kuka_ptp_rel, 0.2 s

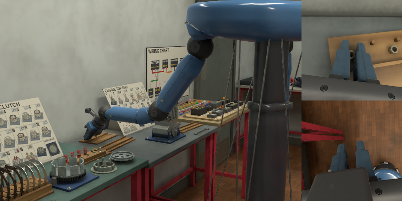R joints 32 -14 143 1 -98 20, 365 -390 923, 44 -26 -86, -74 -65 -18, 17. L joints 34 28 61 12 -45 164, 657 571 808, 65 27 -70, 39 -92 1, 12. Torso joints 642. Base. Camera -1344 1064 1349, 90 -39 -17, -40 -92 0

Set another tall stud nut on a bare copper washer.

R: PTP_REL {A1 0.05, A2 -0.01, A3 -0.01, A4 0.04, A5 0.02, A6 -0.03}
L: PTP_REL {A1 -0.02, A2 -0.24, A3 2.30, A4 -0.40, A5 -2.01, A6 0.58}
L: GRIP(0.3)
